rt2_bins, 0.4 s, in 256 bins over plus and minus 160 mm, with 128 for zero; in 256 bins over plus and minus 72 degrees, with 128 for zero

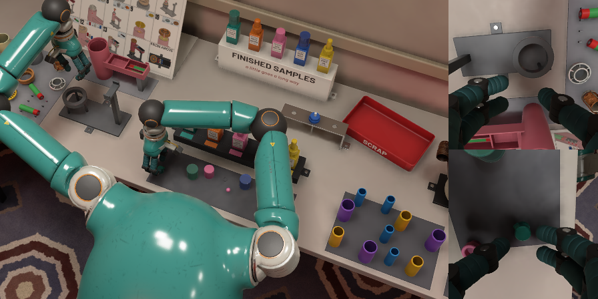R 331 173 42, -2 0 -100, -100 9 2, 25, tips 0 -22 146, 12 20 147, -12 20 146. L 456 482 183, 0 0 -100, 17 99 0, 28, tips 0 23 146, 12 -22 147, -12 -22 146. Base. Camera -477 -301 1520, 52 18 -84, 35 -94 2

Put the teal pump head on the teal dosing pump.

0 128 129 123 128 128 128 204 128 128 128 128 128 128 128 128 128 128 128 128 128 128 128 198 128 128 128 128 128 128 128 128 128 128 128 128
